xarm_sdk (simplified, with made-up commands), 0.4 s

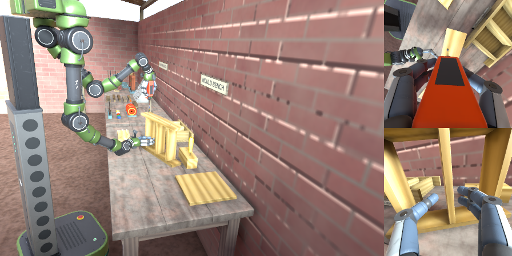R 548 -157 133, 99 -13 0, -13 -99 0, 36, tips 0 -27 145, 12 26 146, -12 26 147. L 605 -39 419, 1 0 -100, 99 14 1, 35, tips 0 26 144, 12 -27 146, -12 -26 146. Base. Camera -316 -1448 745, 66 69 -31, 74 -67 8
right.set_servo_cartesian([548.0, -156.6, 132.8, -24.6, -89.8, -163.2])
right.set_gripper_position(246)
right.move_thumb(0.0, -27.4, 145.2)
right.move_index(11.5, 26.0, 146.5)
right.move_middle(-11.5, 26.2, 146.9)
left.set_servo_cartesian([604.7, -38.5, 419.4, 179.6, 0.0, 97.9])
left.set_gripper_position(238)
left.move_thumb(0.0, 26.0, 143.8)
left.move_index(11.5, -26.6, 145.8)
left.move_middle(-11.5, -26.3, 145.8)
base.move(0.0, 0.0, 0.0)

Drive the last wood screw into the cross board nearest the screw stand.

right.set_servo_cartesian([548.0, -156.5, 132.9, -16.5, -89.8, -171.2])
right.move_thumb(0.0, -27.5, 145.1)
right.move_index(11.5, 26.1, 146.2)
right.move_middle(-11.5, 26.4, 146.9)
left.set_servo_cartesian([603.6, -37.5, 411.7, 179.7, -0.1, 97.9])
left.set_gripper_position(138)
left.move_thumb(0.0, -6.0, 129.7)
left.move_index(11.5, 0.3, 136.5)
left.move_middle(-11.5, 0.4, 136.6)
